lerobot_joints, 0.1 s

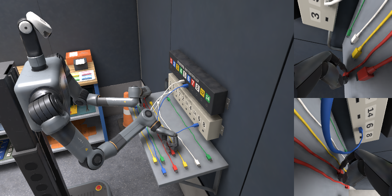R joints 19 12 -34 82 -38 -88 45, 591 -231 20, -4 -61 -79, 94 -29 19, 2, tips 16 33 123, 25 60 124, 6 44 73, -13 40 65. L joints 13 14 -23 85 -41 -78 37, 592 311 21, -3 63 -78, -94 -28 -19, 2, tips 15 -32 123, 24 -58 125, 6 -44 72, -13 -41 64. Torso joints 707. Base. Camera 275 -961 870, 21 81 -55, 96 -28 -4
{"right_j1.pos": 19.2, "right_j2.pos": 12.5, "right_j3.pos": -34.2, "right_j4.pos": 81.8, "right_j5.pos": -37.8, "right_j6.pos": -88.1, "right_j7.pos": 45.4, "right_grip.pos": 2, "right_thumb_x.pos": 16.4, "right_thumb_y.pos": 33.2, "right_thumb_z.pos": 122.9, "right_index_x.pos": 24.7, "right_index_y.pos": 60.0, "right_index_z.pos": 124.2, "right_middle_x.pos": 5.6, "right_middle_y.pos": 43.9, "right_middle_z.pos": 73.3, "right_ring_x.pos": -13.1, "right_ring_y.pos": 40.4, "right_ring_z.pos": 65.4, "left_j1.pos": 13.1, "left_j2.pos": 13.7, "left_j3.pos": -22.6, "left_j4.pos": 85.2, "left_j5.pos": -40.5, "left_j6.pos": -78.3, "left_j7.pos": 37.0, "left_grip.pos": 2, "left_thumb_x.pos": 15.4, "left_thumb_y.pos": -32.2, "left_thumb_z.pos": 122.9, "left_index_x.pos": 24.5, "left_index_y.pos": -58.0, "left_index_z.pos": 124.6, "left_middle_x.pos": 5.6, "left_middle_y.pos": -43.7, "left_middle_z.pos": 72.4, "left_ring_x.pos": -13.2, "left_ring_y.pos": -40.5, "left_ring_z.pos": 64.4, "t1.pos": 706.5, "forward.pos": 0.0, "left.pos": 0.0, "turn_left.pos": 0.0}

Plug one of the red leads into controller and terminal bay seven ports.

{"right_j1.pos": 19.2, "right_j2.pos": 12.5, "right_j3.pos": -34.2, "right_j4.pos": 81.8, "right_j5.pos": -37.8, "right_j6.pos": -88.1, "right_j7.pos": 45.4, "right_grip.pos": 0, "right_thumb_x.pos": 18.5, "right_thumb_y.pos": 46.4, "right_thumb_z.pos": 118.3, "right_index_x.pos": 23.7, "right_index_y.pos": 46.5, "right_index_z.pos": 119.5, "right_middle_x.pos": 5.6, "right_middle_y.pos": 43.9, "right_middle_z.pos": 70.3, "right_ring_x.pos": -13.2, "right_ring_y.pos": 40.4, "right_ring_z.pos": 62.4, "left_j1.pos": 13.1, "left_j2.pos": 13.7, "left_j3.pos": -22.6, "left_j4.pos": 85.2, "left_j5.pos": -40.5, "left_j6.pos": -78.3, "left_j7.pos": 37.0, "left_grip.pos": 0, "left_thumb_x.pos": 18.2, "left_thumb_y.pos": -46.3, "left_thumb_z.pos": 118.1, "left_index_x.pos": 23.5, "left_index_y.pos": -44.0, "left_index_z.pos": 119.6, "left_middle_x.pos": 5.6, "left_middle_y.pos": -43.7, "left_middle_z.pos": 69.4, "left_ring_x.pos": -13.2, "left_ring_y.pos": -40.5, "left_ring_z.pos": 61.4, "t1.pos": 706.5, "forward.pos": 0.0, "left.pos": 0.0, "turn_left.pos": 0.0}
